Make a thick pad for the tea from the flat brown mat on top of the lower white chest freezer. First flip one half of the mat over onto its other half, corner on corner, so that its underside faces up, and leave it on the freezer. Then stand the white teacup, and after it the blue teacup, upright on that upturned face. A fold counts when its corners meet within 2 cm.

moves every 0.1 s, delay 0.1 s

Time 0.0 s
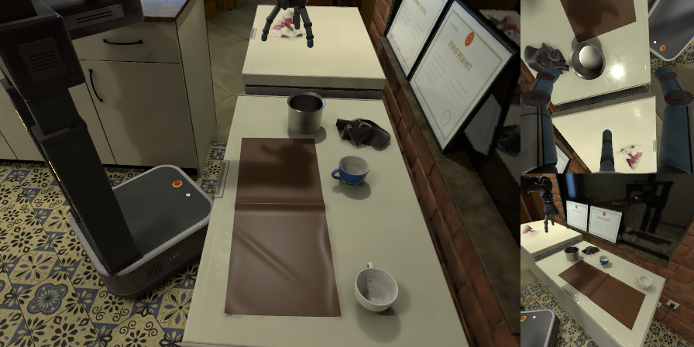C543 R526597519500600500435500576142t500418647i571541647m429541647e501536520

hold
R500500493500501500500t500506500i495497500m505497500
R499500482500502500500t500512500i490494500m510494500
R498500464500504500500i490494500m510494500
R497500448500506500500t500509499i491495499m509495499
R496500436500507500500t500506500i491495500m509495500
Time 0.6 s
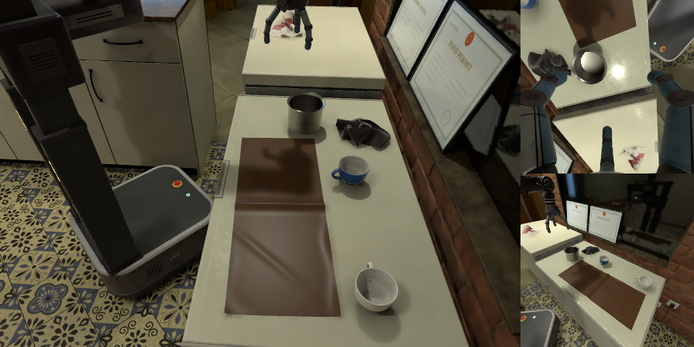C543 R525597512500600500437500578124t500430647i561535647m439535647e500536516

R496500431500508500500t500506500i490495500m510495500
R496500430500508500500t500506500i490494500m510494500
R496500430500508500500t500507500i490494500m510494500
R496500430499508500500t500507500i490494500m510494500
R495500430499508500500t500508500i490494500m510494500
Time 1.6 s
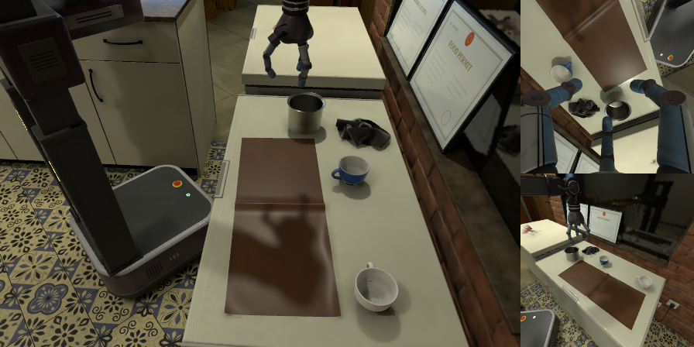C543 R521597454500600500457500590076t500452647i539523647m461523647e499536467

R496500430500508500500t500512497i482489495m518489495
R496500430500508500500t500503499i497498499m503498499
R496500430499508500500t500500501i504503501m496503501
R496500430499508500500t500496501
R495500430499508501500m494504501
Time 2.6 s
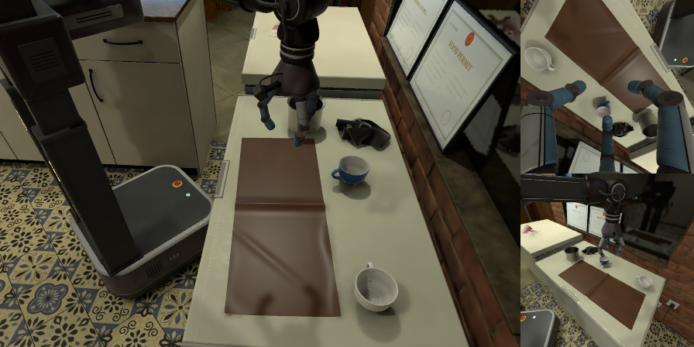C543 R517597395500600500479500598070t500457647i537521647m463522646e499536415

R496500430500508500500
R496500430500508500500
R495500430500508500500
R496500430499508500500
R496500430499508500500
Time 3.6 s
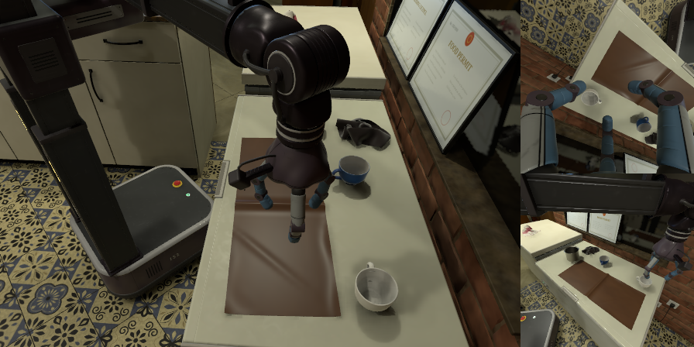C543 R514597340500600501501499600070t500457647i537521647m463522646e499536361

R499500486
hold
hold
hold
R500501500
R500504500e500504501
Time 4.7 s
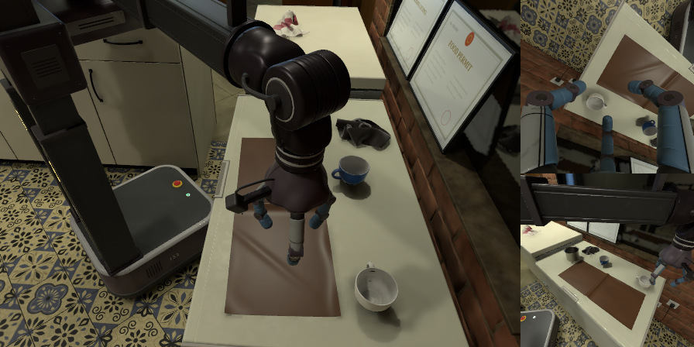C543 R513602334500600500502500600070t500457647i537521647m463522646e499540355

R500534500e500529501
R500535500e500529501
R500535501e500529501
R500535501e500529501
R500535500e500529501
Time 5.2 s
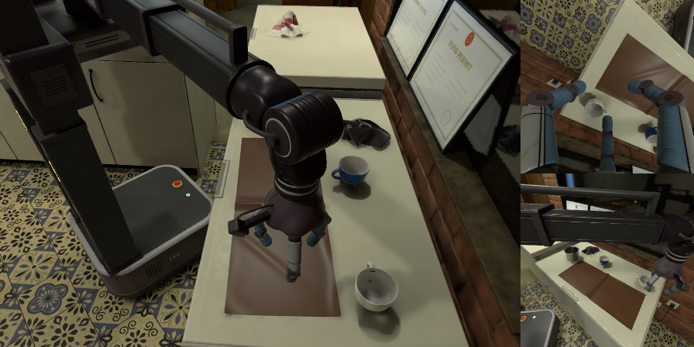C543 R513615334500600500502500600070t500457647i537521647m463522646e499552355

R500536500e500529500
R500536500e500529500
R500536500e500529501
R500536500e500529500
R500536500e500529500
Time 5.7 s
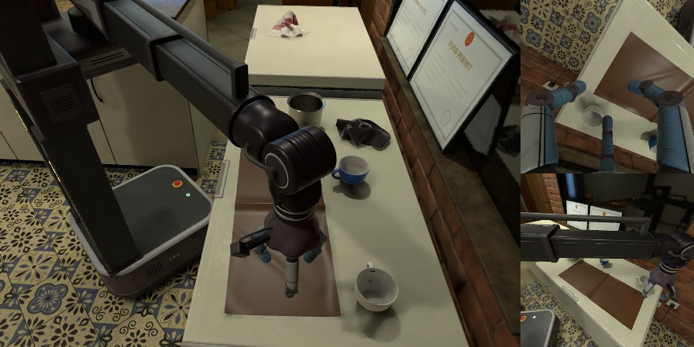C543 R513627334500600500502500600070t500457647i537521647m463522646e499564355

R500536500e500529500
R500536500e500529501
R500536500e500529501
R500536500e500529501
R500536500e500529501
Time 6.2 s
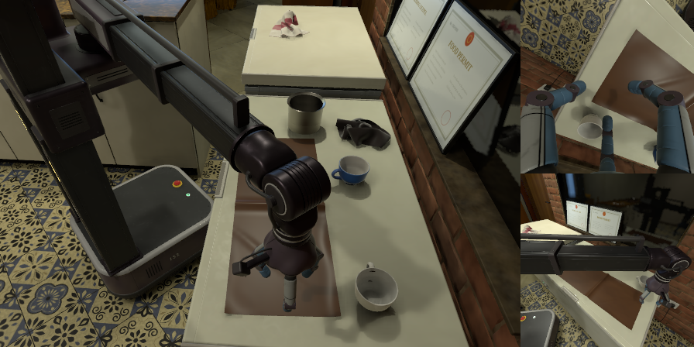C543 R513640334500600500502500600070t500457647i537521647m463522646e499577355

R500535500e500529501
R500536500e500529501
R500535500e500529501
R500535500e500529501
R500535500e500529501
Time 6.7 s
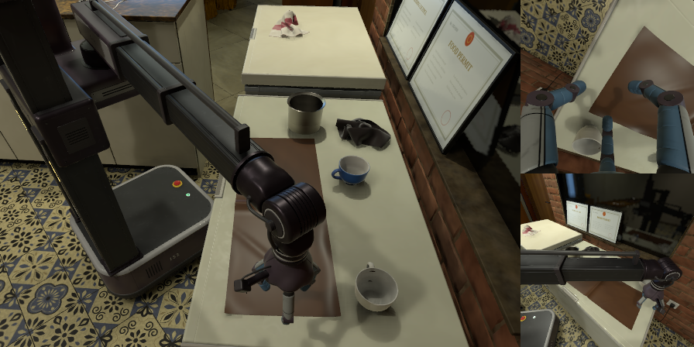C543 R513652334500600500502500600070t500457647i537521647m463522646e499589355

R500535500e500529501
R500535500e500529501
R500535500e500529501
R500534500e500529501
R500530500e500529501
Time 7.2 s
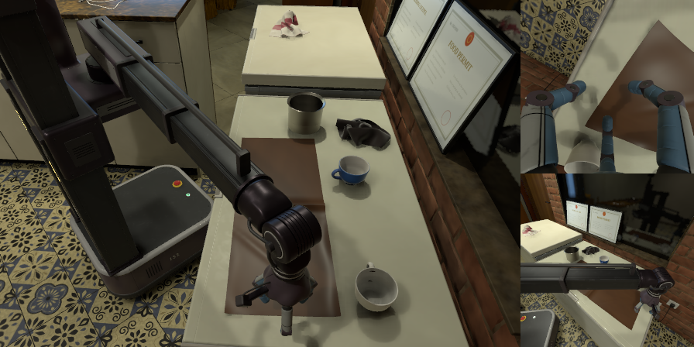C543 R513665334500600500502500600070t500457647i537521647m463522646e499602355

R500525501e500525501
R500518501e500518501
R500510500e500510501
hold
R500502499i501501501
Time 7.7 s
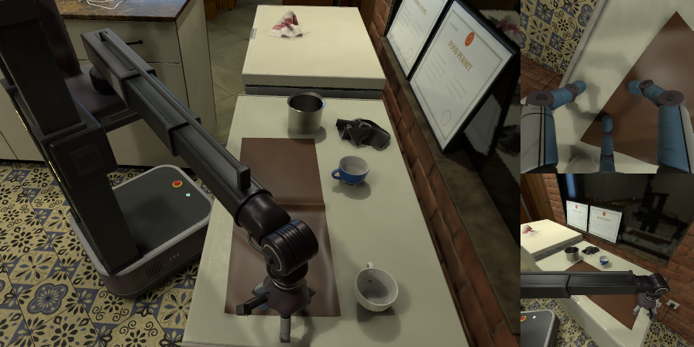C543 R513673335500600501502499600069t500457647i537520646m462521646e499611355

R500502499
Rm501501501
Ri501502502m501501502
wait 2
R500501499i502502502
Ri502503502
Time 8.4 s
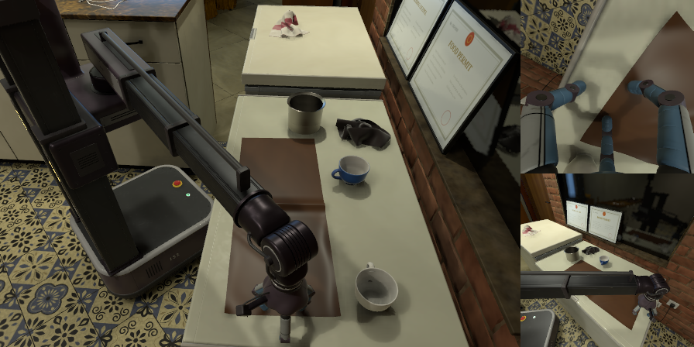C543 R513672335500600501502499600069t500457646i537521646m462521646e499611354

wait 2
Rt500502500i500501501m502500501
Rt500505500i496498501m505498500
hold
Rt500505500
Rt500505500i496498500m504498500
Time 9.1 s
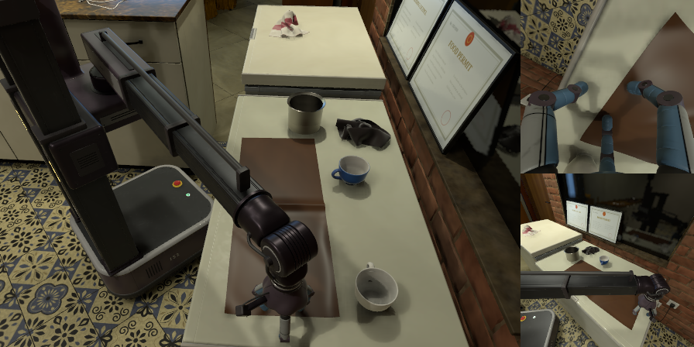C543 R513672335500600501502499600064t500460647i535520646m465520646e499611354

Rt500505500i496498500m504498500
Rt500505500
Rt500505500i496498501m504498501
Rt500505500
Rt500505500i497498501m503498501
Rt500505500i496498501m504498501
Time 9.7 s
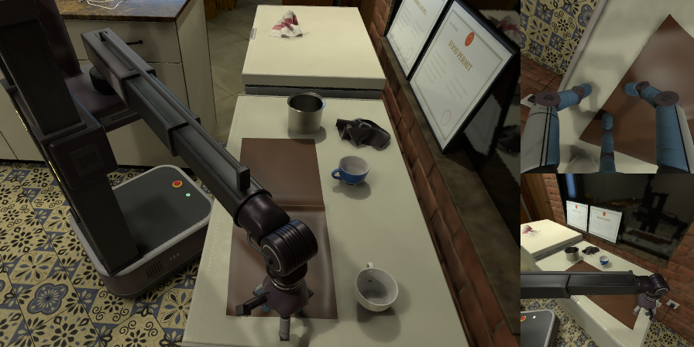C543 R513672335500600501502499600055t500467647i532518646m468518646e499611355

Rt500505500m504498500
Rt500505500i496498500m504498500
Rt500505500i496498500m504498500
Rt500505500m504498500
Rt500505500i497498501
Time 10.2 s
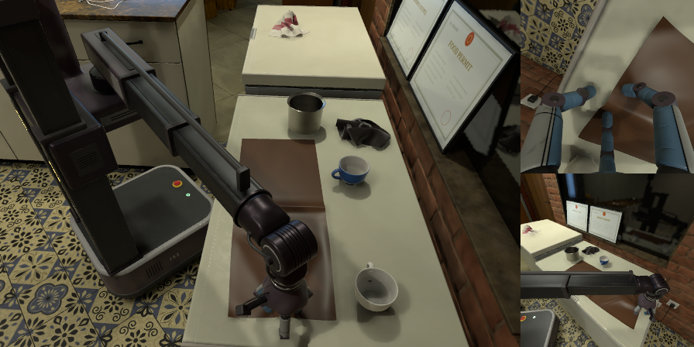C543 R513672335500600501502499600045t500473647i528516646m471517646e499611355

Rt500505500i497498501m503498501
Rt500505500i497498501m503498501
Rt500505500i497498501m503498501
Rt500505500i497499501m504498501
Rt500505500i497499501
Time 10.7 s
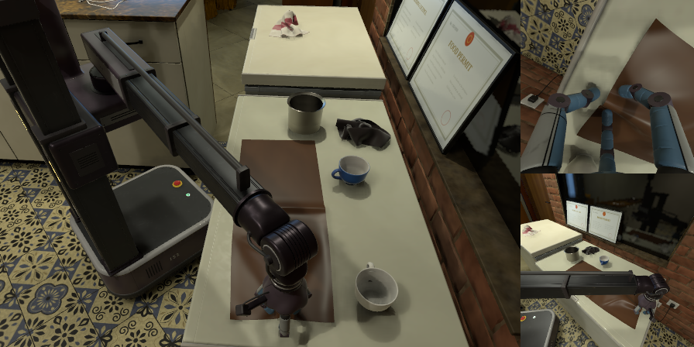C543 R513672335500600500502500600034t500480647i524513646m476514646e499611355

Rt500505500i497499501m504498501
Rt500505500i497498500m504498500
Rt500505500i497498500
R501501499t500504500i497498501m503498501
Rt500504500m503499501
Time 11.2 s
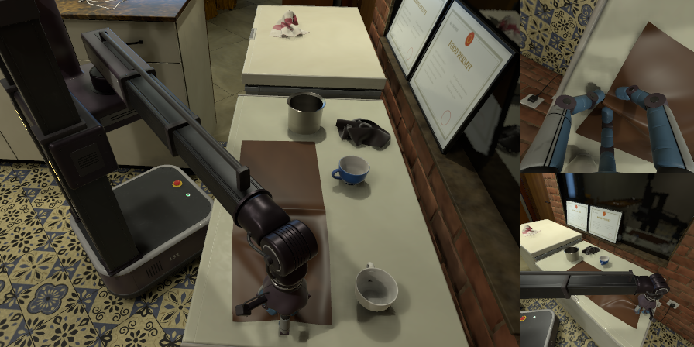C543 R513672335500600500502500600022t500487646i519511646m481511646e499611355

Rt500504500i497499501m503499501
Rt500504500i497499501m503498501
Rt500504500i497498501m503498501
Rt500504500i497498501m503498501
Rt500505500i497498501m503498501
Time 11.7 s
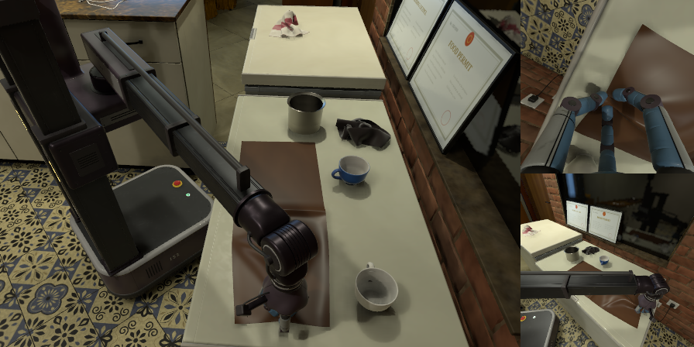C543 R513672335500600500502500600011t500492646i515509646m486508646e499611355

Rt500505500i497498501m503498501
Rt500505500i497498501m504498501
Ri496497500m499500500
Rt500504498i496497498m504497498
Rt500508495i491494495m509494495
Rt500508495m510493495
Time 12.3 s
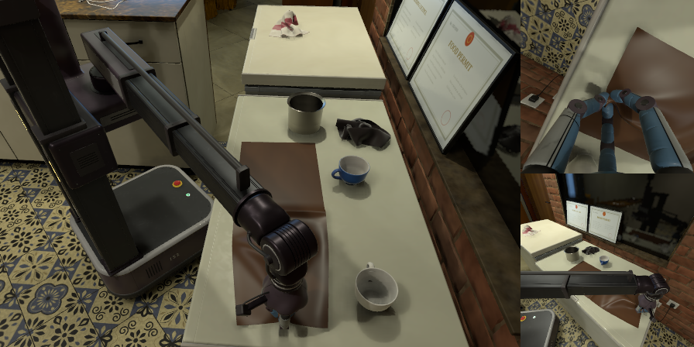C543 R513672334500600500502500600004t500497647i511507647m489507647e499611355

hold
Rm509494496
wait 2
R501500500
R501494500e500493501
R501485500e501484501
R500477500e500476501
R499474500e500474501
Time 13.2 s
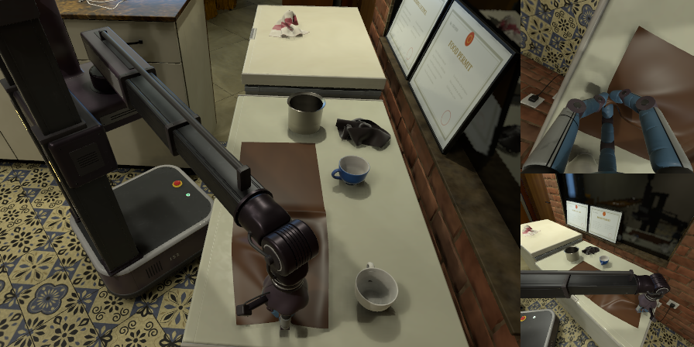C543 R513671334500600500502500600002t500496647i510507646m490506646e499610355

R500480500e500480501
hold
hold
hold
R500500501496500500500
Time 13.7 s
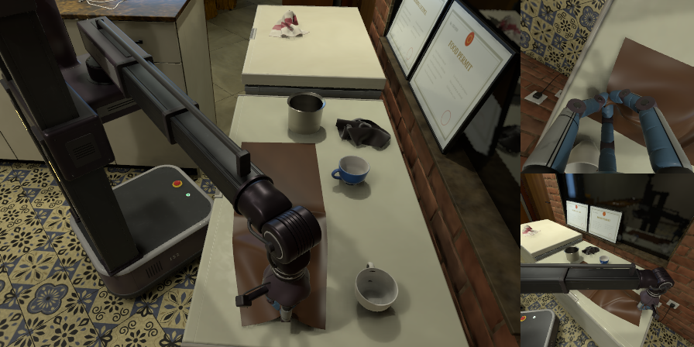C543 R513664334500600500502500600002t500496647i510507646m490506646e499602355

R500499501491500500500
R500497504484500500500
R499494505480501501500
R500491507477501501500
R500487508476500501500
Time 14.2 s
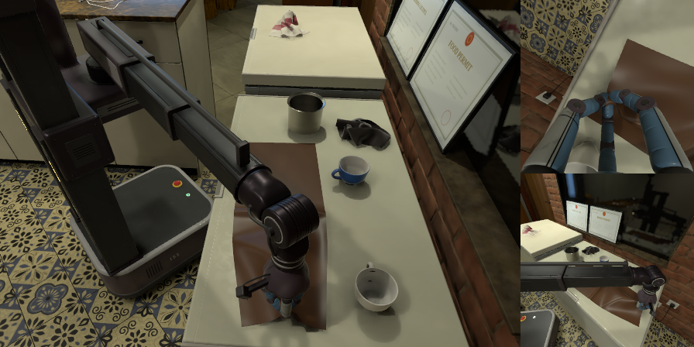C543 R513663335500599486502514599002t500496647i510507646m490506647e498602364

R500484509475500500500
R500481510475500500500
R500478511475500500500
R501475512475500501500
R501471516475500501500
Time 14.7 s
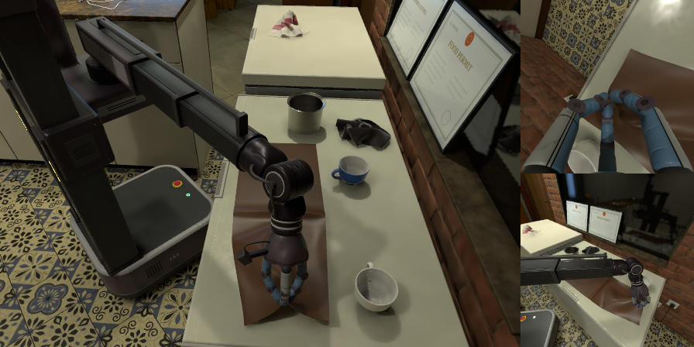C543 R513656337499588453503547588002t500496647i510507646m490506647e498602385

R500468519475500500500
R500466526475500500500
R500464533475500500500
R501465544477500501500
R502468555480500501500
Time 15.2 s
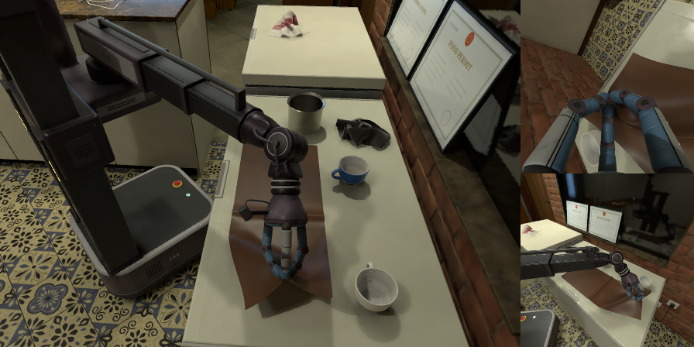C543 R513643345498566425502575566002t500497647i510507646m490506647e497602409

R501477563486500500500
R501486568491500500500
R501493570
R501497571
R501500571
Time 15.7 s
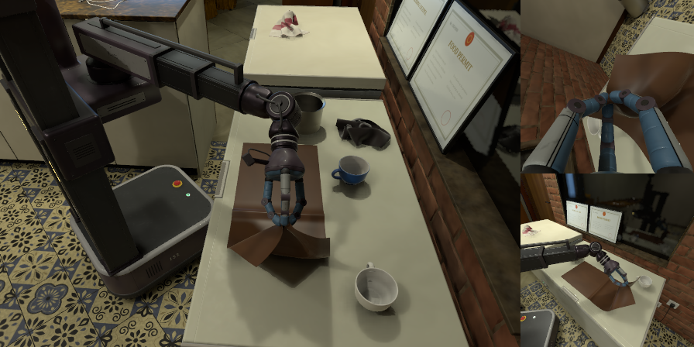C543 R514633371498550413501587550002t500497647i510507646m490506647e495602439

R501503570503500500500
R501507569505500500500
R501511569507500500500
R501515569508500500500
R501518568510500500500
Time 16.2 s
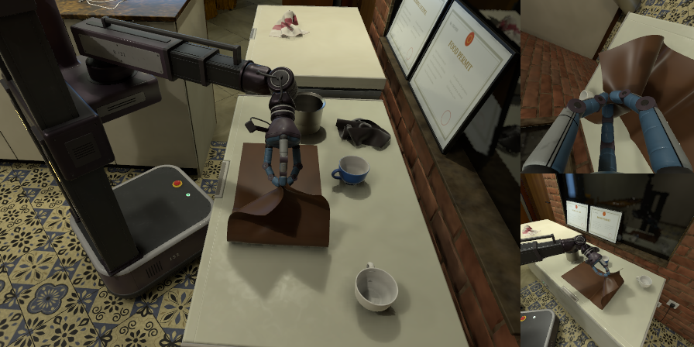C543 R515635400498553415501585553002t500497647i510507646m490506647e494602464

R502519567511500500500
R501520566513500499500
R502522566515500499500
R501523565516501500500
R501524559517501500500
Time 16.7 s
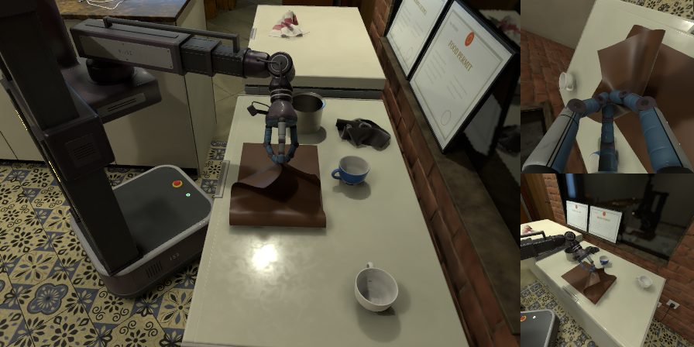C543 R516643429499565424502576565002t500497647i510507646m490506647e493602484

R501523552517500500500
R501520542516500500500
R501517535515500500500
R501513526512500500500
R500510519509500500500
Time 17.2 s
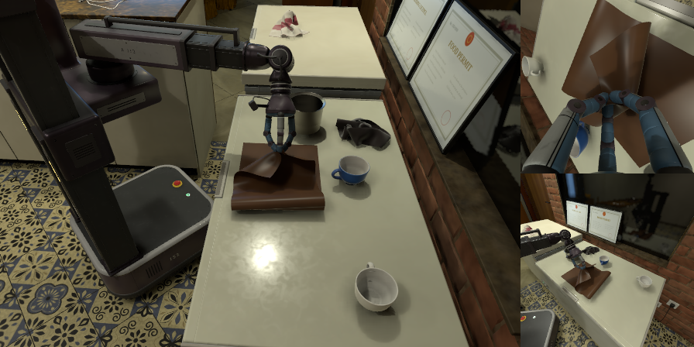C543 R516652451498581441503559580002t500497647i510507646m490506647e493602493

R500506511
R500503505503500500500
hold
hold
hold
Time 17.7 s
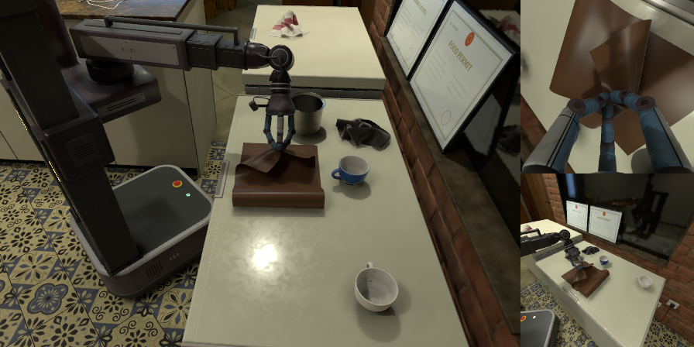C543 R516655456498585448503552585001t500497647i510507646m491506647e493602494

R505500502
R510500504
R513500506
R512500506
R508500504
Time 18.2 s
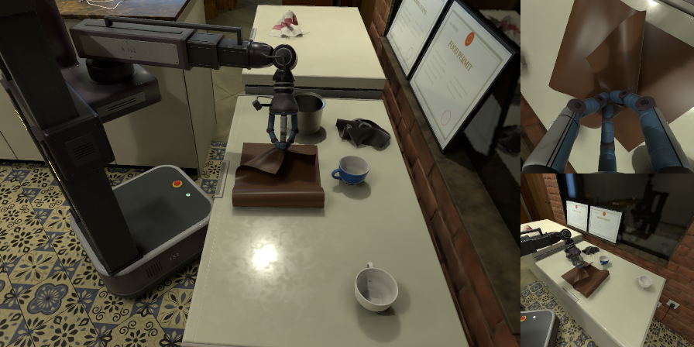C543 R519655457498585448503552585001t500497647i510507646m491506647e495602495

hold
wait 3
R500500501t500507496m507495495
Rt500492502i505501501m496502500
R500500502t500463504i527514503m473515503
Rt500446501i538521502m459523501
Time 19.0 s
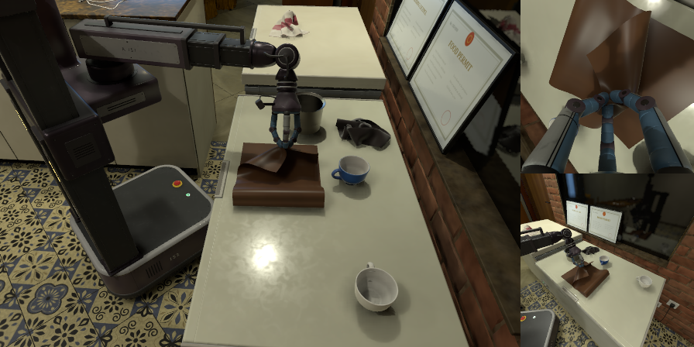C543 R521655458498585448503552585006t500494647i512507647m489507646e497602496

Rt500455499i538523499m461522499
Rt500472496i525515497
Rt500488497
hold
hold
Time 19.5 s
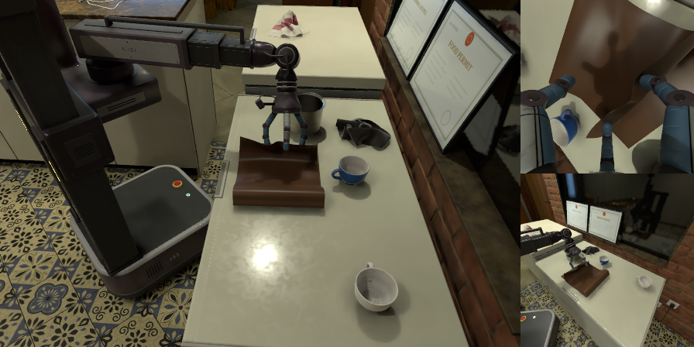C543 R521655458498585448503552585105t500439647i552531647m447530647e497602496

R500497500i501500500
R500489500e500490500
R500480500e500481500
R500473500e500474501
R500473500e500473500
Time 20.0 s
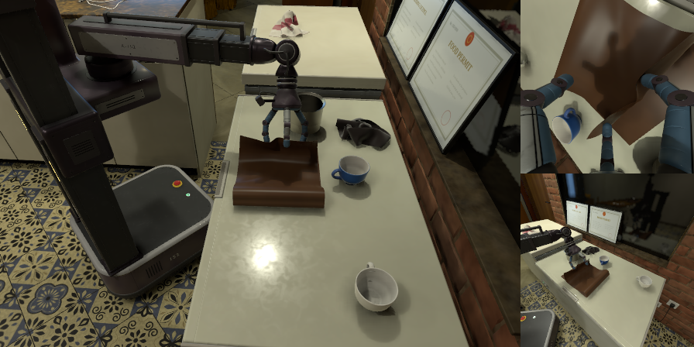C543 R521651458498585448503552585108t500438646i554531646m447531646e497599496

R500478500e500479500
hold
hold
hold
hold
R504501489501500500500
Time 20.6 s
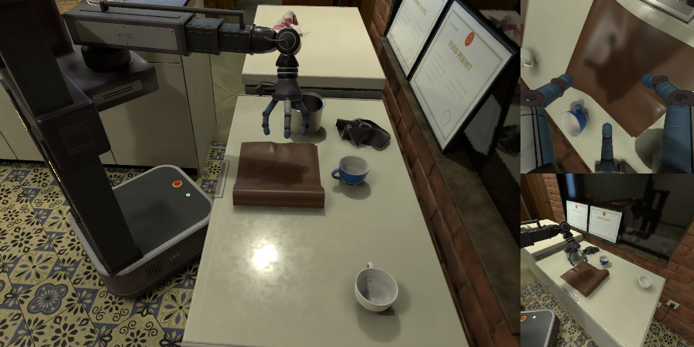C543 R521644458498585448503552585108t500438646i554531646m446531646e497592496

R508503477502500499500
R515505460505500499500
R519506448506500499500
R523506440507499499500
R523507436507499499500
